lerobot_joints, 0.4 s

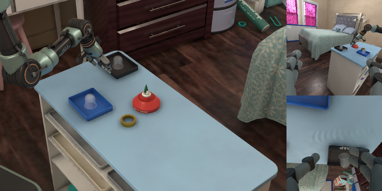R joints -1 10 97 4 -71 -76, 512 -313 100, 42 -9 -90, 20 98 0, 58, tips 0 -38 146, 12 37 146, -12 37 147. L joints 13 37 47 124 -91 -17, 495 357 225, 39 -92 -7, -91 -39 9, 126, tips 0 75 145, 12 -74 147, -12 -74 147. Torso joints 776. Base. Camera -797 -1260 1201, 68 39 -62, 50 -86 1
{"right_j1.pos": -1.1, "right_j2.pos": 10.2, "right_j3.pos": 97.0, "right_j4.pos": 4.4, "right_j5.pos": -70.7, "right_j6.pos": -76.5, "right_grip.pos": 46, "right_thumb_x.pos": 0.0, "right_thumb_y.pos": -38.4, "right_thumb_z.pos": 145.5, "right_index_x.pos": 11.5, "right_index_y.pos": 37.2, "right_index_z.pos": 146.4, "right_middle_x.pos": -11.5, "right_middle_y.pos": 37.1, "right_middle_z.pos": 146.6, "left_j1.pos": 12.6, "left_j2.pos": 36.7, "left_j3.pos": 47.0, "left_j4.pos": 124.2, "left_j5.pos": -91.4, "left_j6.pos": -17.2, "left_grip.pos": 100, "left_thumb_x.pos": 0.0, "left_thumb_y.pos": 75.1, "left_thumb_z.pos": 145.4, "left_index_x.pos": 11.5, "left_index_y.pos": -74.1, "left_index_z.pos": 146.5, "left_middle_x.pos": -11.5, "left_middle_y.pos": -74.1, "left_middle_z.pos": 146.5, "t1.pos": 776.2, "forward.pos": 0.0, "left.pos": 0.0, "turn_left.pos": 0.0}

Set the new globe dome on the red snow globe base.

{"right_j1.pos": -19.2, "right_j2.pos": 15.9, "right_j3.pos": 112.6, "right_j4.pos": 4.8, "right_j5.pos": -69.5, "right_j6.pos": -65.2, "right_grip.pos": 50, "right_thumb_x.pos": 0.0, "right_thumb_y.pos": -40.6, "right_thumb_z.pos": 145.5, "right_index_x.pos": 11.5, "right_index_y.pos": 39.5, "right_index_z.pos": 146.4, "right_middle_x.pos": -11.5, "right_middle_y.pos": 38.9, "right_middle_z.pos": 146.6, "left_j1.pos": 12.7, "left_j2.pos": 36.7, "left_j3.pos": 46.9, "left_j4.pos": 124.1, "left_j5.pos": -91.4, "left_j6.pos": -17.2, "left_grip.pos": 100, "left_thumb_x.pos": 0.0, "left_thumb_y.pos": 75.2, "left_thumb_z.pos": 145.4, "left_index_x.pos": 11.5, "left_index_y.pos": -74.1, "left_index_z.pos": 146.5, "left_middle_x.pos": -11.5, "left_middle_y.pos": -74.1, "left_middle_z.pos": 146.5, "t1.pos": 776.2, "forward.pos": 0.0, "left.pos": 0.1, "turn_left.pos": 0.0}
